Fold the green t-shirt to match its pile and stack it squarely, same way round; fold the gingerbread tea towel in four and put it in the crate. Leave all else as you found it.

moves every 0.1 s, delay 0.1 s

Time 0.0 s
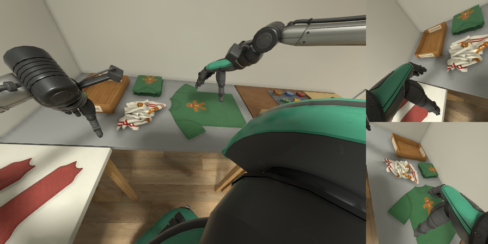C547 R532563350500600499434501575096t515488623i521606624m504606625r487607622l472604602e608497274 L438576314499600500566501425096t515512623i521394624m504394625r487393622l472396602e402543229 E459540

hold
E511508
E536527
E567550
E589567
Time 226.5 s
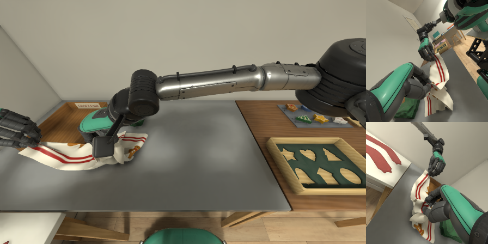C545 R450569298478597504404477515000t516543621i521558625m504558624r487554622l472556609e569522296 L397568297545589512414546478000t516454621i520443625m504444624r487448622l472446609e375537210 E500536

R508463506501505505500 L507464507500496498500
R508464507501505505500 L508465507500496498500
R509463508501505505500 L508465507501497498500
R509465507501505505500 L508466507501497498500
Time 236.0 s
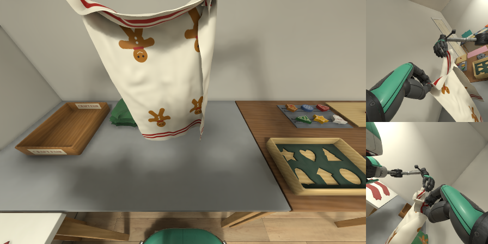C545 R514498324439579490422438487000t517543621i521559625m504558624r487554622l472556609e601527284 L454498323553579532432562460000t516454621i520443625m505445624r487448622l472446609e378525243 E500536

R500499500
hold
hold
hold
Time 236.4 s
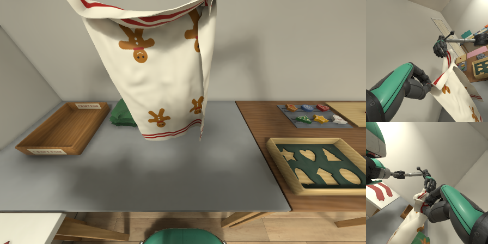C545 R514498325439579489423438485000t517543621i521559625m504558624r487554622l472556609e600527284 L454498324553579531432562460000t516454621i520443625m505445624r487448622l472446609e377525243 E500536

hold
hold
hold
hold
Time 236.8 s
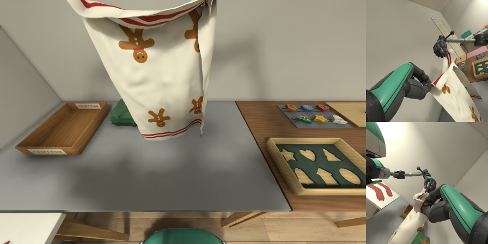C545 R514498325439579489423438485000t517543621i521559625m504558624r487554622l472556609e600527284 L454498324553579531432562460000t516454621i520443625m505445624r487448622l472446609e377525243 E500536

hold
hold
hold
hold
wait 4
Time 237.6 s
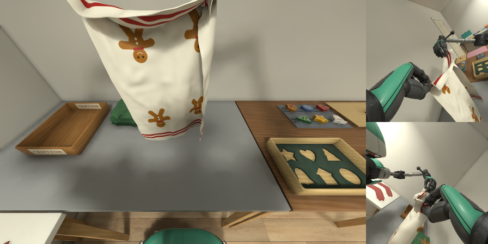C545 R514498325439579489423438485000t517543621i521559625m504558624r487554622l472556609e600527284 L454498324553579531432562460000t516454621i520443625m505445624r487448622l472446609e377525243 E500536

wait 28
R502500502500501500500 L501499502
R504500505500502500500 L503500505
R507500509500504501500 L506501510501499499500
R509501513500506501500 L509501514501497499500
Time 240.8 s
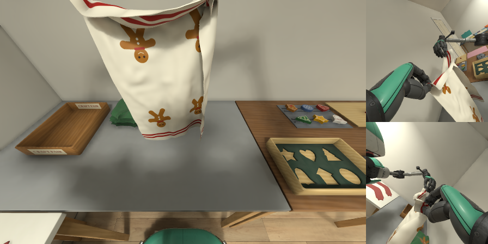C545 R515498327439578490423438488000t517543621i521559625m504558624r487554622l472556609e601527284 L455498326553578532433562460000t516455621i520443625m505445624r487448622l472446609e378525245 E500536

R512501518500508501500 L512501518501497499500
R514501521500509502500 L514501521501497499500
R516502524500510502500 L516502525501496498500
R518503527500511502500 L517502527501495498500
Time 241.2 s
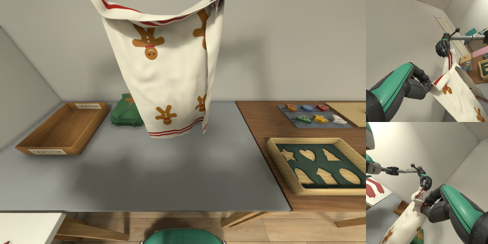C545 R520499336436577498423436497000t517543621i521559625m504558624r487554622l472556609e602528283 L461499335553577535436564457000t516455621i520443625m505445624r487448622l472446609e380523251 E500536

R519502529500512503500 L519502529501495498500e510493518
R519502529501512503500 L520502529502495498500e511492518
R519503529501512502500 L520502530502495498500e512493519
R520503530500513502500 L519503530502495498500e513494519
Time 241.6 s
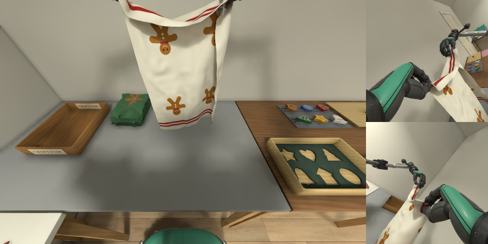C545 R528501348434575509426434510000t517543621i521559625m504558624r487554622l472556609e604529282 L468500348552575540440566454000t516455621i520443625m505445624r487448622l472446609e385520259 E500536

R519502529500513502500 L519502530502495498500
R519504528501512502500 L518504529502495498500
R517502526501512502500 L518503527502495498500
R516502524501511502500 L517503525502495498500
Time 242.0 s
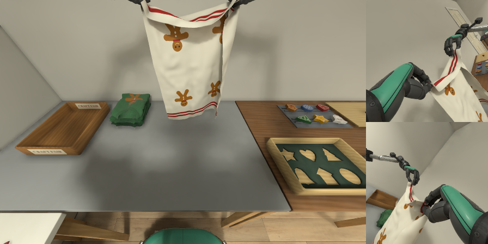C545 R536502361435573521431431523000t516543621i521559625m504558624r487554622l472556609e604529281 L476502360551573545445568452000t516454621i520443625m505445624r487448622l472446609e391518267 E500536

R515503522501511502500 L516503523501495498500
R515503522501510502500 L515504522501495498500
R516503523501511502500e502498498 L516503523502495498500
R516504524501511502500 L517504525502495498500
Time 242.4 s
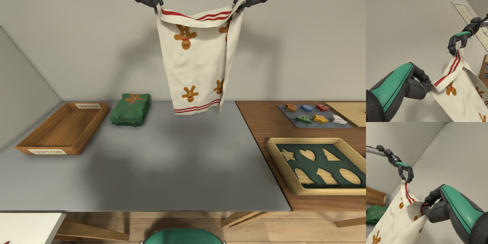C545 R542503371437571532437429532000t516543621i521559625m504558624r487554622l472556609e605530281 L483503370550571550450571450000t516454621i520443625m505445624r487448622l472446609e397517274 E500536

R517504524502512502500 L518504526502495499500
R517505525502512501500 L518505526502494499500e520491513
R517505525501512502500 L517505526503494498500e519489510
R517505524501512502500 L517505525503494498500e521492512
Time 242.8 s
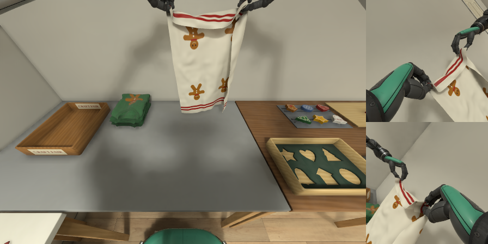C545 R550505382441568543445427540000t516543621i521559625m504558624r487554622l472556609e604530281 L490505381548568555455573448000t516454621i520443625m505445624r487448622l472446609e406513279 E500536

R516505522502512502500 L516505524502495498500e522494512
R515506521502511501500 L516505522502495499500
R514506520502510501500 L514504521502495499500
R512506518501509501500 L513505519502495499500
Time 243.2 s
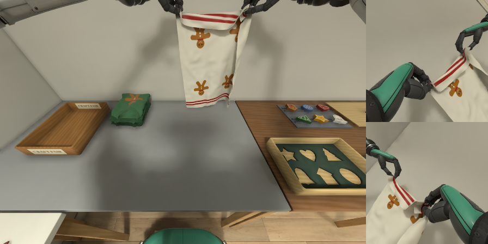C545 R556507392447566554453425547000t516544621i521559625m504558624r487554622l472556609e603531282 L497507391545566560460575447000t516454621i520443625m505445623r487448622l472446609e415511284 E500536

R510506515501508501500 L510506516501496499500
R508506512501506501500 L508506513501497499500
R506506508501505501500 L505506509501498499500
R503506505 L503506506
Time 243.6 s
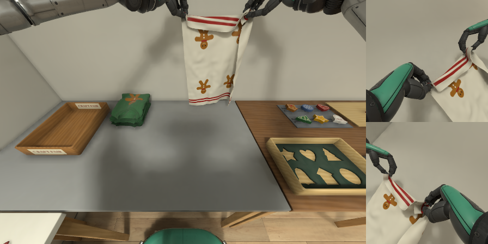C545 R560510398452565559459424550000t516544621i521559625m504558624r487554622l472556609e603532283 L500510397544565562463576447000t516454621i520443625m505445623r487448622l472446609e421510287 E500536

R500507502 L500507503501499500500
R497508500500501500500 L497508500
R494509498 L494508498
R492509497 L491509498
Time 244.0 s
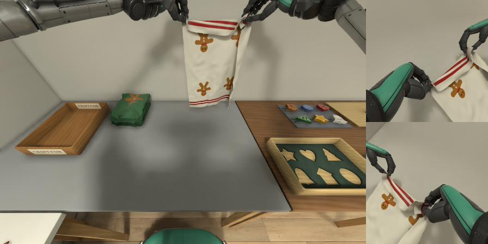C545 R559514398452564560460424550000t516544621i521559625m504558624r487554622l472556609e604534282 L499514397543564563464577447000t516454621i520443625m505445623r487448622l472446609e420511287 E500536

R490509498 L489509498
R489509497e504502497 L489510497
R488508497e504501497 L488509497
R489507496 L489507496
